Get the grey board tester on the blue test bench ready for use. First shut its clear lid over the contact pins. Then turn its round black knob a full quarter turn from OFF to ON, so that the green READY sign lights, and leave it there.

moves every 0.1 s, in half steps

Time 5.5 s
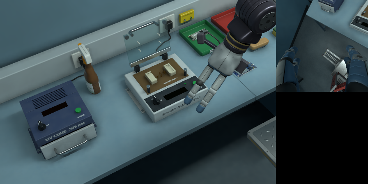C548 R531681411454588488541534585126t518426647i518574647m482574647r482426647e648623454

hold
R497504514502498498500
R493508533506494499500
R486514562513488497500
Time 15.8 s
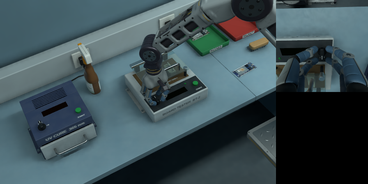C548 R498770486500600500412500453018t518483646i518517647m482517647r482483647e571649468

R500514500t500505500i500494500m500494500r500505500
R502508500t500505500i500495500m500495500r500505500
R500506500500504500500t500503499i500494498m500494498r500505498
R500502500500516500500t500513494i500480490m500480490r500519491
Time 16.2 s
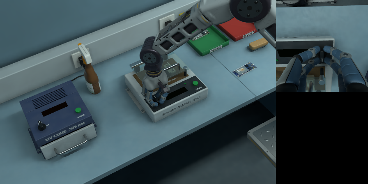C548 R498772486500600500411500454007t518488646i518512647m482512647r482488646e570650468

R500502500500534500500t500522488i500468480m500467480r500531482
R500500500502560500500t500524487i500467479m500466478r500533480
R500498502502586500500t500524486i500467479m500465477r500532480
R500498502500602500500
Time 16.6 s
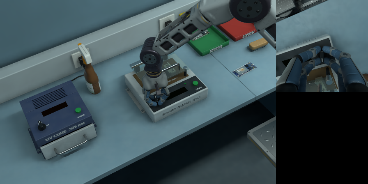C548 R498773486500600500402500482003t519490645i518509645m482510646r482491645e570650468

R500498502500610500500t500522487
R502498502500614500500
R502498500500612500500
R502498500500596500500t499523486i500466478m500464476r500533479
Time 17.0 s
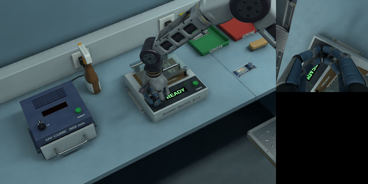C548 R498773486500600500423500563003t519491645i518509645m482510646r482491645e570650468

R502498500500574500500
R502498500500552500500
R502498500500536500500
R502498500500520498500t499524486i500465477m500463475r500534478
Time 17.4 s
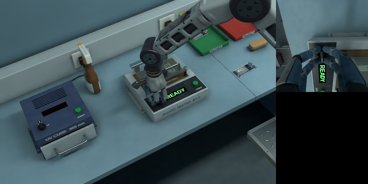C548 R498773486499600500455500589003t519491645i518509645m482510646r482491645e570650468

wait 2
Ri500466478r500533479
Rt500519490i500473485m500471483r500526485
Rt500507497i500490496m500489496r500509496
R504496501t500499500i500500501m500500501r500500501
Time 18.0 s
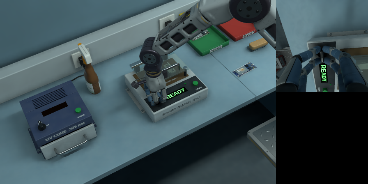C548 R498773486500600500458500591003t519490645i518509645m482511646r482491645e570650468

R504494501i500500499m500501500r500499500
R502492500t500500499i500500499
R502486498t500500499i500500499m500500499r500500499
R503476497500500502500t500498499i500502499m500502499r500498499
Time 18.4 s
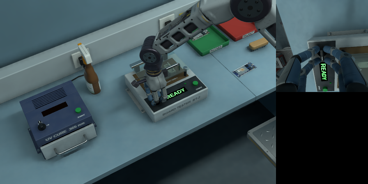C548 R498771487500600500458500591008t519487645i518511646m482513647r482489646e570650468

R507458495501500506500t500493500i500508500m500507499r500492500
R512442492502500511500t500489501i500513500m500512499r500488501
R519424488504500517500t500488501i500514501m500512500r500487501
R530414484507500524500t500488501i500513501m500512501r500487501
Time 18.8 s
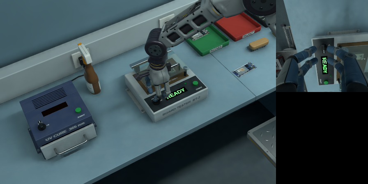C548 R500760485493600502458496591030t519477646i518523646m482524646r482478646e580642465

R541408483508500528500t500488501i500511501m500511501r500487501
R547412482508500530500t500488500i500511500m500511500r500488500
R552416479508500530500t499489500i500511500m500511500r500488500
R556420478508500528500i500509500m500509500r500491500
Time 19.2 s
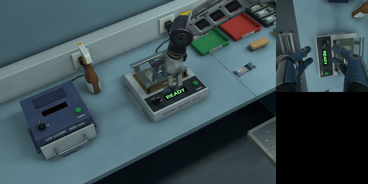C548 R509742481472596507461482590059t519461646i518537647m482537646r482463647e603629458

R554432479506500526500t500496500
R549444484505500522500
R538460488504500517500
R529470490504500511500
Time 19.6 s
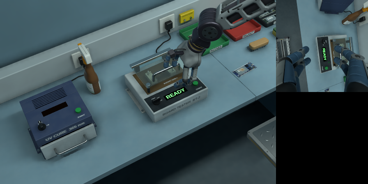C548 R517730478458590511464472589068t519458646i518542647m482542647r482458647e624624453

R515486495501500506500
hold
hold
hold
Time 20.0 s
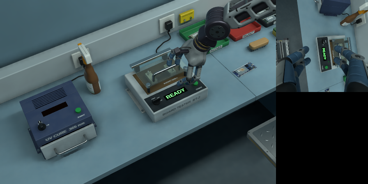C548 R520727477454588512466470589068t519458646i518542647m482542647r482458647e628623453

hold
hold
hold
hold
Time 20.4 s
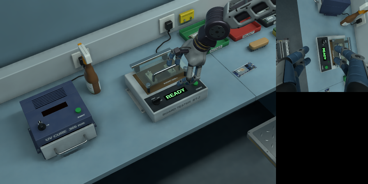C548 R520727477454588512465470589068t519458646i518542647m482542647r482458647e628623453

hold
hold
